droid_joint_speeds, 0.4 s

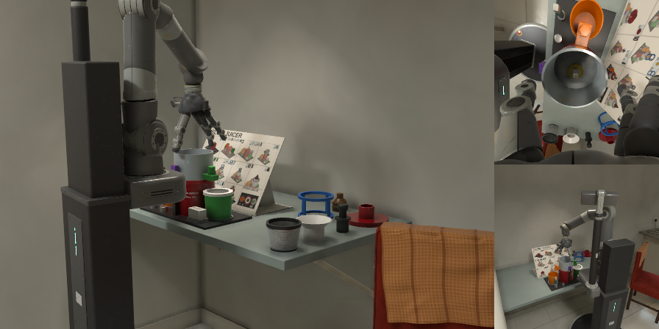R joints -22 -4 14 126 -18 69 -1, 354 217 995, -1 -1 -100, 95 30 -1, 152, tips 0 -89 177, 30 125 157, 0 90 178, -30 124 157. Torso joints 674. Base. Camera -757 -1759 1317, 55 82 -17, 83 -56 -1

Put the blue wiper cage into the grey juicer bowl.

[0.02, -0.04, -0.03, -0.07, -0.04, 0.13, -0.10, 0.00, 0.000, 0.000, 0.000, 0.000, 0.000, 0.000, 0.000, 0.000, 0.000, 0.000, 0.000, 0.000, 0.000, 0.000, 0.000, 0.000]
